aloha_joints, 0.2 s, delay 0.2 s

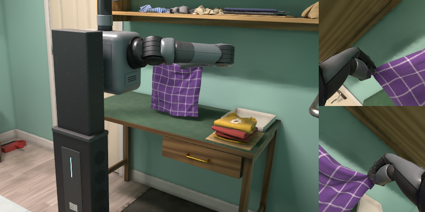R joints 65 67 -75 114 4 -59 95, 690 -144 350, 59 0 -81, 81 -1 59, 0, tips 15 50 119, 24 55 124, 6 55 124, -13 51 121. L joints 42 52 -43 112 4 -62 67, 694 155 367, 59 0 -81, -81 1 -59, 0, tips 16 -48 120, 24 -56 124, 6 -56 124, -13 -51 121. Torso joints 728. Base. Camera -983 -899 637, 82 49 -29, 52 -85 3
[0.736, 0.915, -0.744, 1.951, 0.069, -1.075, 1.175, 0.00, 0.016, -0.048, 0.120, 0.024, -0.056, 0.124, 0.006, -0.056, 0.124, -0.013, -0.051, 0.121, 1.140, 1.175, -1.308, 1.981, 0.075, -1.022, 1.666, 0.00, 0.015, 0.050, 0.119, 0.024, 0.055, 0.124, 0.006, 0.055, 0.124, -0.013, 0.051, 0.121, 0.728, 0.000, 0.000, 0.000]

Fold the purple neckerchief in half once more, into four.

[0.729, 0.923, -0.739, 1.974, 0.066, -1.085, 1.178, 0.00, 0.021, -0.068, 0.110, 0.023, -0.040, 0.117, 0.006, -0.048, 0.121, -0.013, -0.051, 0.121, 1.139, 1.188, -1.305, 2.004, 0.072, -1.033, 1.669, 0.00, 0.021, 0.068, 0.110, 0.023, 0.041, 0.117, 0.006, 0.047, 0.120, -0.013, 0.051, 0.121, 0.728, 0.067, 0.000, -0.001]
